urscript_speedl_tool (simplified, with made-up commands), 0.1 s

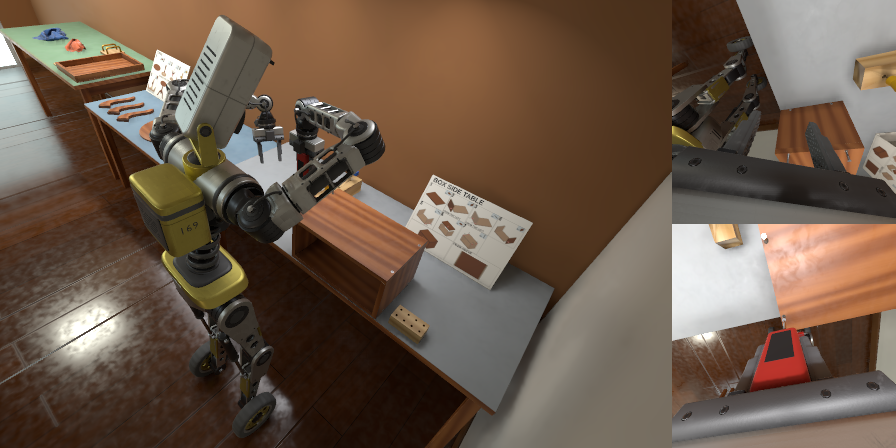R -40 639 987, 1 100 1, 76 0 -65, 42. L -187 739 1189, 13 94 -32, 93 0 36, 60. Base. Camera 1780, 6 66 75, 100 -9 0

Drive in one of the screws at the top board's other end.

right: speedl(in_tool([0.000, 0.000, 0.000, 0.00, 0.00, 0.00]), a=5)
right: rq_move(181)
left: speedl(in_tool([0.000, 0.000, 0.000, 0.00, 0.00, 0.00]), a=5)
left: rq_move(115)
set_base([0.000, 0.000, 0.00])
